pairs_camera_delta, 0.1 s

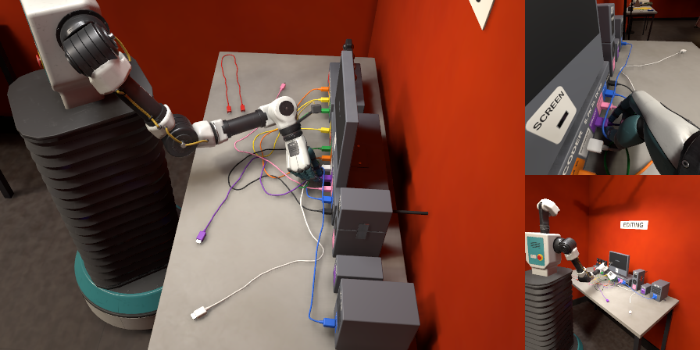R 168 2 1433, 60 57 56, -18 77 -61, 0, tips 13 37 123, 16 61 125, 7 44 68, -10 41 62, -21 40 55. Base. Camera 1089, 0 -68 -73

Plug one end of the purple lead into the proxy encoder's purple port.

position x=+0 y=-1 z=-1 rotation rx=+0.0 ry=+0.0 rz=-0.4 grip=+22 thumb thumb_x=+2 thumb_y=-17 thumb_z=+2 index index_x=-1 index_y=+11 index_z=+1 middle middle_x=+0 middle_y=+0 middle_z=+6 ring ring_x=+0 ring_y=+0 ring_z=+1 little little_x=+1 little_y=+0 little_z=+4
